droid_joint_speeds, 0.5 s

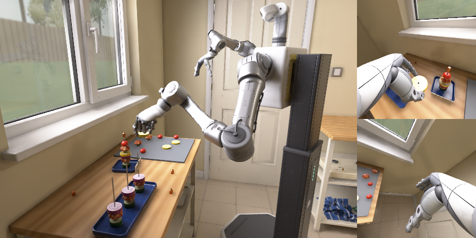R joints 91 50 -58 111 -111 96 -104, 559 -58 430, 0 0 -100, 100 0 0, 104, tips 9 -10 133, 25 112 135, 7 113 135, -11 113 131. L joints -24 47 20 137 17 -92 99, 385 597 220, 42 -7 -91, -15 -99 1, 31, tips 13 -17 134, 17 -80 135, 7 -48 68, -11 -46 60. Torso joints 787. Base. Camera -397 1192 536, 67 -70 -26, -73 -69 -1

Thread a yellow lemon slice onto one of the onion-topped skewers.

[0.00, 0.00, 0.00, 0.00, 0.00, 0.00, 0.00, 0.00, 0.000, 0.000, 0.000, 0.000, 0.000, 0.000, 0.000, 0.000, 0.000, 0.000, 0.000, 0.000, -0.43, -0.12, 0.55, -0.18, 0.28, 0.38, -0.28, 0.85, 0.000, 0.000, 0.000, 0.000, 0.000, 0.000, 0.000, 0.000, 0.000, 0.000, 0.000, 0.000, 0.000, 0.000, 0.000, 0.000]
